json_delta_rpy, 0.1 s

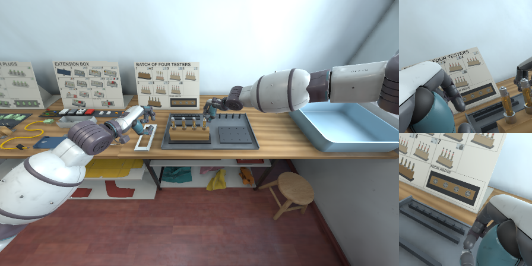R 857 -34 41, -6 40 -92, 98 21 3, 0, tips 24 42 133, 27 70 136, 9 56 81. L 703 218 133, 45 -39 -80, -86 7 -51, 10, tips 24 -36 133, 26 -80 135, 9 -54 93. Base. Head 0 45. Camera 231 1 544, 71 0 -71, 0 -100 0

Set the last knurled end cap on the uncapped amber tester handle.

{"right": {"position": {"x": 1.1, "y": -0.2, "z": 1.6}, "rotation": {"roll": -3.3, "pitch": -1.6, "yaw": 5.5}}}
